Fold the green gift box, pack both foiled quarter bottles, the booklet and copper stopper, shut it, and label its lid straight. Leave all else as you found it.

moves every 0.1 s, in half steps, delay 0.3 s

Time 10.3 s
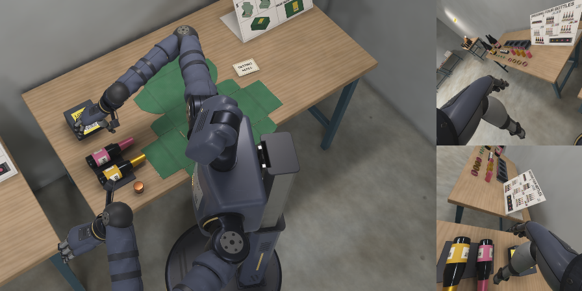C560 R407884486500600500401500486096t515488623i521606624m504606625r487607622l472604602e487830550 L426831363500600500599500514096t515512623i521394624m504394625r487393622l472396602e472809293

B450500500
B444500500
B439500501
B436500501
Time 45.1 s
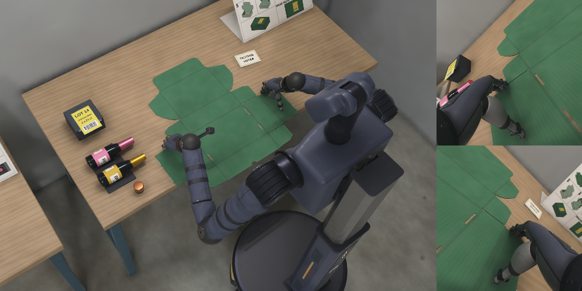C560 R578928556505600493442508581096t515488623i521606624m504606625r487607622l472604602e669882526 L485927490504600493558493419096t515512623i521394624m504392625r487393622l472396602e512897398

R508502496 L510506497
hold
Rm500499500 Lm501504501
hold
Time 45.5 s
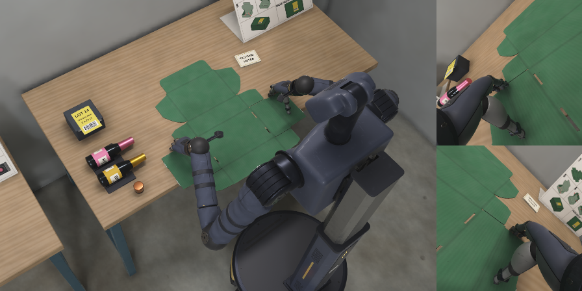C560 R582928554505600493443508581096t515488623i521606624m504606625r487607622l472604602e674880524 L489927489504600493558493419096t515512623i521394624m504393625r487393622l472396602e514898395

hold
hold
Rm499500501
Lm501505501
hold
hold
Lm502505501
Rm499500500
hold
hold
hold
Lm501504502
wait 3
Lm500504501
Rm500500499
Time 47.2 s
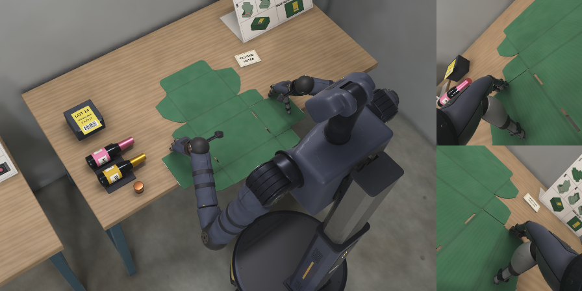C560 R582928554505600493442509581096t515488623i521606624m504606624r487607622l472604602e674880524 L489927489504600493558493419096t515512623i521394624m504394625r487393622l472396602e514898395

hold
hold
Lm501504500
Rm500500501
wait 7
Lm500503501
hold
hold
Lm501503502
hold
hold
hold
hold
Lm500503500
Rm500501501
hold
hold
Lm501503501
Rm500501500
hold
Rm500501499
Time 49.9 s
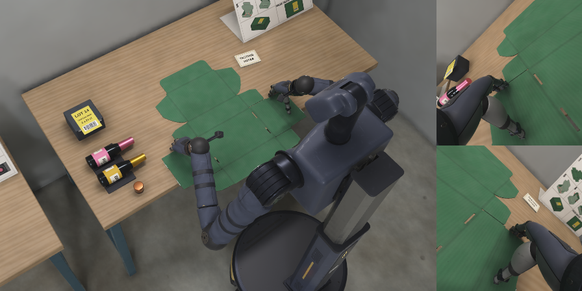C560 R582928554505600493443509581096t515488623i521606624m504607625r487607622l472604602e674880524 L489927488504600493558492419096t515512623i521394624m504394625r487393622l472396602e514898395

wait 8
Rm500500501
Ri499499500
hold
hold
Ri500501500
Rm500500499
hold
hold
Lt516512495i501493497m500486496r498485494l497495496
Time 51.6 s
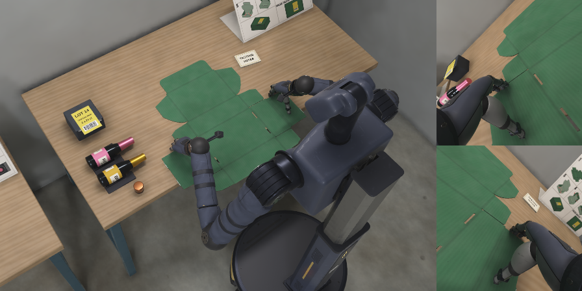C560 R582928554505600493443509581096t515488623i521607624m504607626r487607622l472604602e674880524 L489927488504600493558493419096t515512623i521394624m504394625r487393622l472396602e514898395

Lt515519491i502494497m500485495r497485494l496496497
Ri501499500m500499501 Lt515518490i503494497m501485495r497485493l495496497
Lt516511491i503494497m501485493r498486492l496496497
Lt515504495i504494497m500485493r499487491
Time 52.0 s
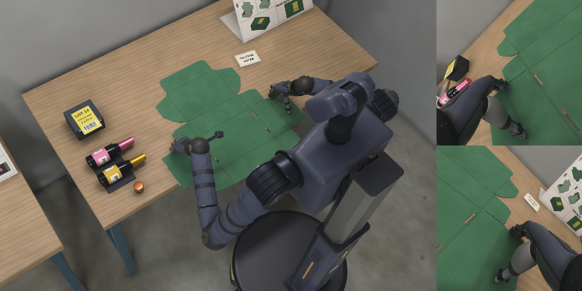C560 R582928554505600493443509581096t515488623i521607624m504607625r487607622l472604602e674880524 L489928488504600493558492419096t527522619i522391623m504384623r486382617l470394601e514898395

Lt512501497i505494497m500486493r499487490
Lt512500496i504494497m500491495r499488489l499496497
Lt514501494i502494497m500493496r499491491l499496497
Lt513501494i500494497m500495497r499494494l499496497
